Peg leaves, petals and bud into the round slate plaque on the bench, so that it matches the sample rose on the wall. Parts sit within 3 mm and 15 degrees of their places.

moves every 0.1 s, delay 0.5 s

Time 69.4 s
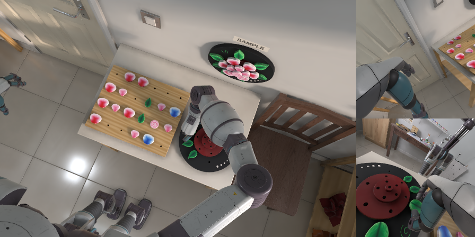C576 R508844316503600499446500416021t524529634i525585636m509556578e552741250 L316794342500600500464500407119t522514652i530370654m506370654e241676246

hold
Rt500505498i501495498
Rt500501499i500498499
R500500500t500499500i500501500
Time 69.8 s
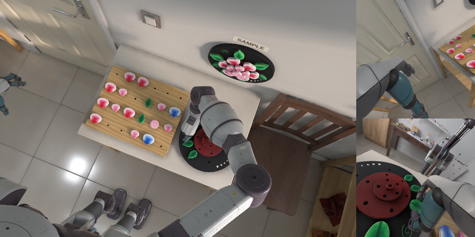C576 R508846316503600499446500416021t524529634i525585636m509556578e552742251 L316794341500600500464500407119t522514652i530370654m506370654e241676246

hold
Rt500498500i500502500
Rt500498500
Ri500503500m500499506
Rt500500499m500500507
R500498500m500500507
R499491501500501500500t500501500m500500507
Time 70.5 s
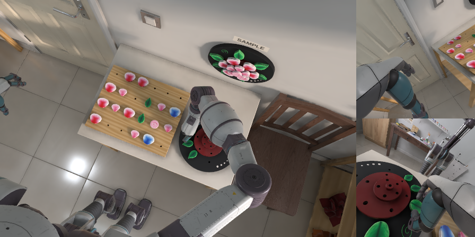C576 R508846316503600499446500416023t524528634i525586636m509556578e552742251 L316794341500600500464500407119t522514652i530370654m506370654e241676246

R494483504500505500500i500500499m500499506
R479478513500515501500m500499506e501492502
R463479523501525501500e498495506
R452485531501533501500e494503508
R446493535501538502500e493509508
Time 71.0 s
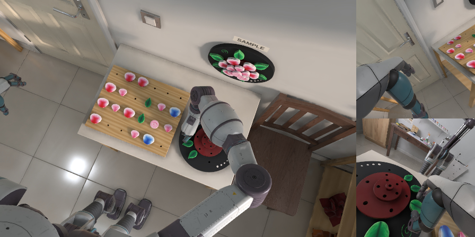C576 R508846316503600499446500416024t524527633i525589636m509555586e552742251 L316794341500600500464500407119t522514652i530370654m506370654e241676246

R443498536501539502500e492510508
R443500536502539502500e492509508
R444500536503539502500e492506508
R447502533503537502500e492504510
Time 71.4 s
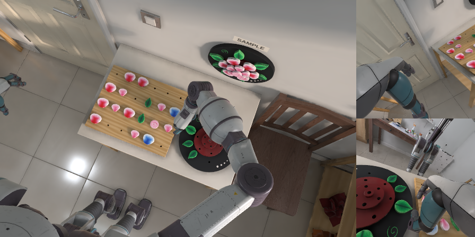C576 R497837323503600499426501433023t524528634i525589635m509554593e552739252 L316794341500600500464500407119t522514652i530370654m506370654e241676246

R454505528503531502500e491503510
R464509522503524502500e491503510
R479510514502515502500
R490512505502507501500
